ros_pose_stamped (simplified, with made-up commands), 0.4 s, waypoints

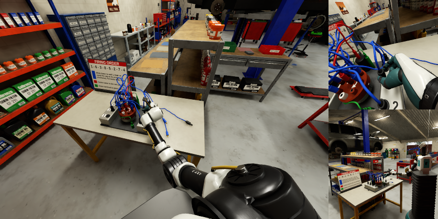R 688 -232 154, 66 45 -60, 54 -84 -3, 6, tips 17 33 123, 15 64 125, 7 45 63, -11 43 56, -22 42 51. Base. Head -30 42. Camera 66 -44 725, 64 -37 -67, -50 -87 0
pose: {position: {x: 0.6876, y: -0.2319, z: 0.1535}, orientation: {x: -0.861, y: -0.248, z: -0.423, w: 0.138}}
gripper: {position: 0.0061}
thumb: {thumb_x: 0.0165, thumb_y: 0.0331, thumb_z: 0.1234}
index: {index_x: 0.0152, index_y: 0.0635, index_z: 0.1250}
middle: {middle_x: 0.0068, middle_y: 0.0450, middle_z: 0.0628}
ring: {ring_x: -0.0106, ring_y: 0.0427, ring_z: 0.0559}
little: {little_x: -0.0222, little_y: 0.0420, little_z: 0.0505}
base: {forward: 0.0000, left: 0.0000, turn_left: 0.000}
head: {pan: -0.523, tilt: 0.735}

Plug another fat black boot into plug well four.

pose: {position: {x: 0.6914, y: -0.2266, z: 0.1385}, orientation: {x: -0.861, y: -0.248, z: -0.424, w: 0.136}}
gripper: {position: 0.0000}
thumb: {thumb_x: 0.0211, thumb_y: 0.0713, thumb_z: 0.1033}
index: {index_x: 0.0246, index_y: 0.0217, index_z: 0.1001}
middle: {middle_x: 0.0067, middle_y: 0.0450, middle_z: 0.0628}
ring: {ring_x: -0.0108, ring_y: 0.0429, ring_z: 0.0558}
little: {little_x: -0.0218, little_y: 0.0420, little_z: 0.0504}
base: {forward: 0.0000, left: -0.0001, turn_left: 0.000}
